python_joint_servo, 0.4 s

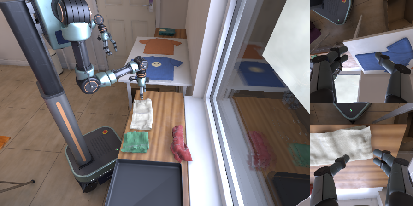R joints -9 -2 106 0 -95 -52, 374 -217 107, 3 4 -100, 63 78 5, 57, tips 0 -38 145, 12 36 147, -12 37 147. L joints -8 23 124 44 -99 -131, 389 218 242, 14 -37 -92, 87 49 -7, 65, tips 0 42 145, 12 -40 146, -12 -40 146. Torso joints 826. Base. Camera -118 -1016 846, 45 60 -66, 81 -59 1
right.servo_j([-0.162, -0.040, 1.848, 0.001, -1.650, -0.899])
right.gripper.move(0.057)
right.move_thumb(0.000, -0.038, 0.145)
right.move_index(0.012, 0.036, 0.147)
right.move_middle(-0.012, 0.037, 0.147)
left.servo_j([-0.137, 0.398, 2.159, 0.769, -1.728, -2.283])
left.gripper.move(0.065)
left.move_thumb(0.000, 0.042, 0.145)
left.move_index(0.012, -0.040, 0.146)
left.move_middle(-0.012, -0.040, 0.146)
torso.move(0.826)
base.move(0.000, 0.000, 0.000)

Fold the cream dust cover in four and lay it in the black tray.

right.servo_j([-0.239, 0.114, 1.823, 0.125, -1.570, -0.935])
right.gripper.move(0.043)
right.move_thumb(0.000, -0.028, 0.144)
right.move_index(0.012, 0.028, 0.146)
right.move_middle(-0.012, 0.028, 0.146)
left.servo_j([-0.137, 0.399, 2.157, 0.770, -1.728, -2.283])
